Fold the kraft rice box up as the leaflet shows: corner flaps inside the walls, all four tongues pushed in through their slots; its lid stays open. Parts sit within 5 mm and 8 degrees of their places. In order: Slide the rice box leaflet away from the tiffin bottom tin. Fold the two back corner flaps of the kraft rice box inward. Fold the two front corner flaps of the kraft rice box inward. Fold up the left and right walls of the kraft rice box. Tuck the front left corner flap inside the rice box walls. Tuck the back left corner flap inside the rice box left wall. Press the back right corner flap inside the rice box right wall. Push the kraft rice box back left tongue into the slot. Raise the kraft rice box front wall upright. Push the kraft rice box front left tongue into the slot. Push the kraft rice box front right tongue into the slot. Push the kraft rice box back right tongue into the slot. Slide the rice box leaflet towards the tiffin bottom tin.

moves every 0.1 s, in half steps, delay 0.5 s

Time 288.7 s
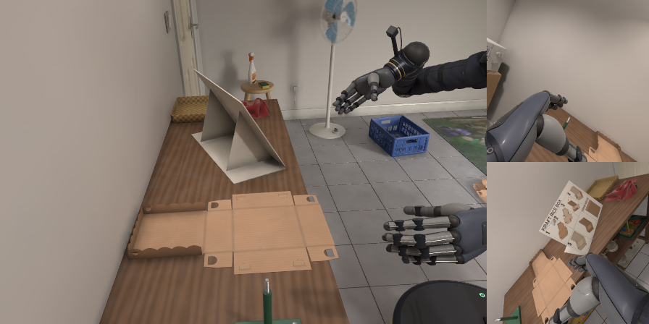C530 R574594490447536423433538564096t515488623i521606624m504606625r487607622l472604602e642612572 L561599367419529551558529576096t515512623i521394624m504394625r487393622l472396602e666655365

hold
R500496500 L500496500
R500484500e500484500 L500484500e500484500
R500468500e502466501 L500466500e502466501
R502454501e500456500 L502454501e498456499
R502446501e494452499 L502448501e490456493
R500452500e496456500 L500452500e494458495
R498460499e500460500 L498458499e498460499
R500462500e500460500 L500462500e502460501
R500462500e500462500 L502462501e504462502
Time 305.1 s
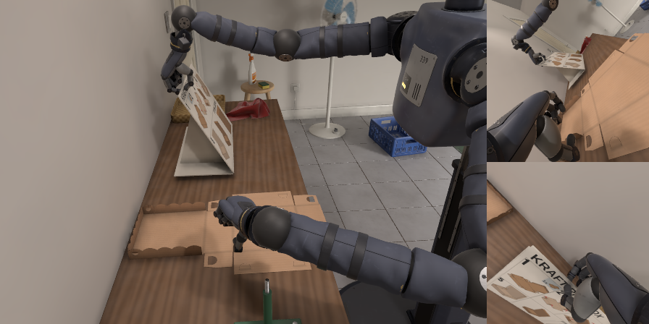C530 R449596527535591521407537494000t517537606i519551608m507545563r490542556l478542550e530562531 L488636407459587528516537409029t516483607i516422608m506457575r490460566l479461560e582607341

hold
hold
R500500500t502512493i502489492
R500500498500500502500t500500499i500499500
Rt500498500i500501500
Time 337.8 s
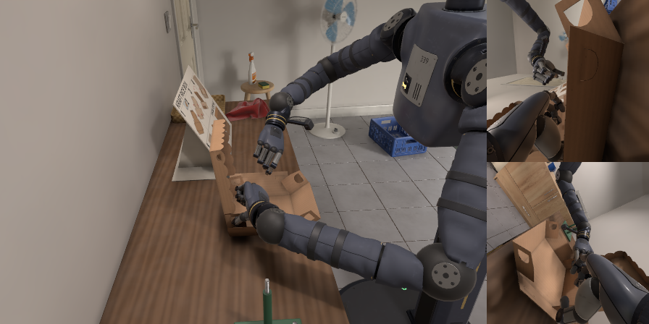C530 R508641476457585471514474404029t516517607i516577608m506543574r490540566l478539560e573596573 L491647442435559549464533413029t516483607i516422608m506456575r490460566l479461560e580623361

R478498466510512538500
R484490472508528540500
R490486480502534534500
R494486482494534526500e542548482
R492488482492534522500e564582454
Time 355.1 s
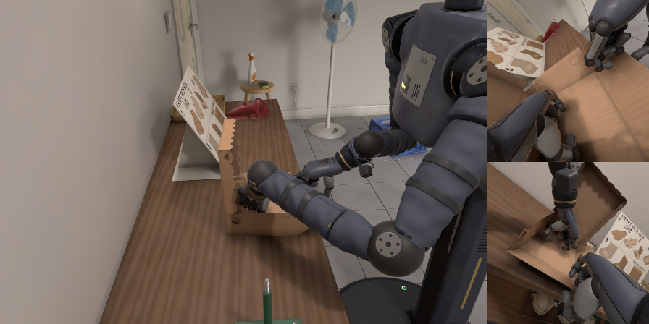C530 R540654460476597503404476511016t517525607i517569608m506543574r490540566l478539559e625636517 L505660449497600498518499402029t516484607i516422608m506456575r490460566l479461560e561614367

hold
R490498494500502500500t501504500i501495500 L502508496500502500500
R480496490500504500500 L504516494500504500500
R482490492500504500500i501495500 L502512494
R486486496t500502500i500495500
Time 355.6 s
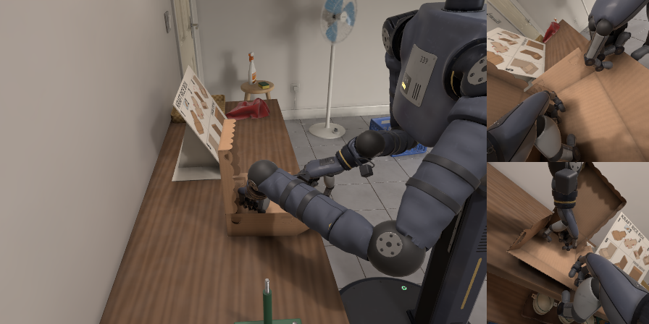C530 R540653460476597503404476511016t517525607i517569608m506543574r490540566l478539559e625636517 L505660448497600498518499402029t516484607i516422608m506456575r490460566l479461560e561614367

R484482500500500496500t500502500i500495500e466504498 Li500501501
R480480502500500492500t500502500i500495500e448506502
R474480502498500490500t500503500i501494500e452504492
R472484500498500488500t500504500i501494500e460502480
R476488500498500488500t500499499i501494499 Li500501501
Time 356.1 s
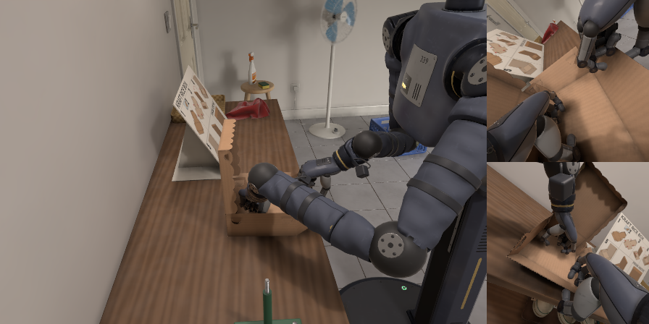C530 R537652459476597503404476513010t517529607i518564608m506543574r490540566l478539559e622637512 L505661448497600499516499401029t516484607i516422607m506456575r490460566l479461560e561614366

R480492500500500490500t500498499i500494499
R484496500500500492500t500502498i500498498
R488498500t501511496i501493495m500500498r500501498l501500499
R494500498500500498500t502519491i503487490m500500497r500500497l501500497
Rt503521488i504484488m500500497 L502500498500500500500
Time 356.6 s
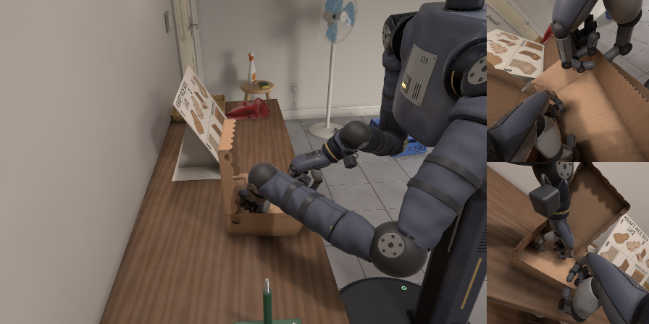C530 R531647459484599502402484513002t517532607i519556608m506543574r490540566l478539559e610638510 L505661448496600499516499401029t516484607i516422607m506456575r490460566l479461560e561614366

R498502500m500500497r500500497 L502466498508502502500i500501501
Rt503519488i504483488m500500497r500500497l500500498 L504428498518506506500
R500502500m500500497l500501498 L508408492524508512500
Rt503519487m500500497r500500497l501501498 L516410484530508516500i500499499
Rm500500497l500501498 L522426470532510516500
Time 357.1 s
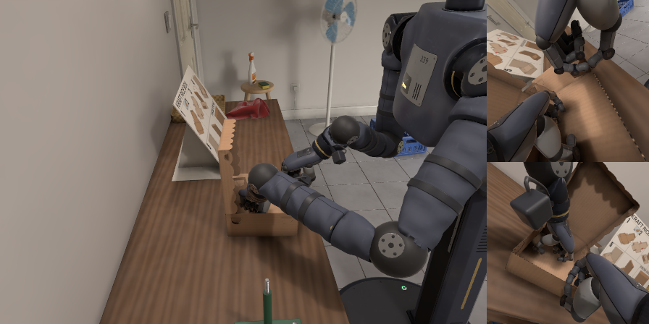C530 R528647459489599502401489513000t518537605i520550605m506543572r490540564l479539558e608638507 L505661448496600499516499401029t516484607i516423607m506456575r490460566l479461560e561614366

Ri504483486m500500497r499501497l500501498 L528448456534512512500
L532474446538514510500
Rm500501498l500501498 L534496442538514510500
L532516448536514506500
Rm500501498r500501499 L532530460532514500500
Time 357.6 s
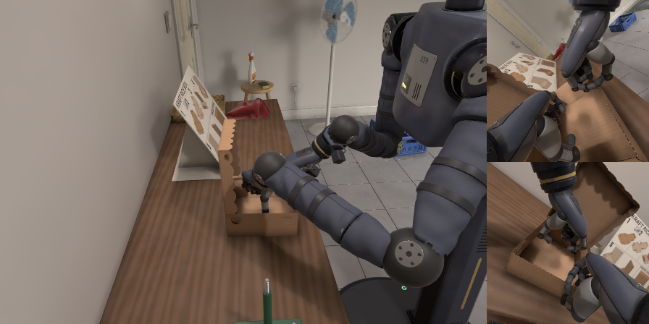C530 R528646459489599501401489513000t518538606i520550606m506543568r491540560l479540554e607638507 L507643447488598517510518402028t516484607i516423608m506457575r490460566l479461560e565612358

L528540480524516498500
L524542500514514498500
Rm500501500r500502499 L514532512502508496500
L506520514494502496500
hold
